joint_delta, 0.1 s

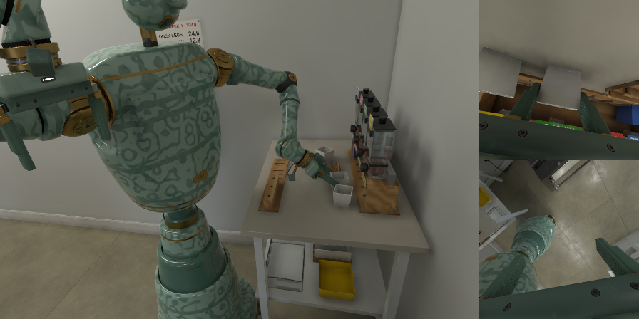R joints -39 99 88 132 -120 157 172, 250 -341 455, 0 0 -100, 0 -100 0, 110. L joints 53 65 -104 113 15 -85 -33, 416 406 43, 69 39 -62, -49 87 0, 57. Torso joints 388. Base. Camera 730 -490 610, -58 68 -45, 79 61 -10

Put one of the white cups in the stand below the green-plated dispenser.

R500500500500500501500500 L511517505521509500485496 B500500500
